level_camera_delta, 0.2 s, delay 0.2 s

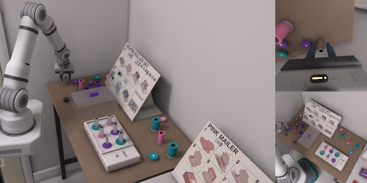R -393 1045 1669, -4 96 28, -99 0 -12, 37. Base. Camera 1085, 3 56 83, 100 -5 0

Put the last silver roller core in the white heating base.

R500500500500500500463 B500500500
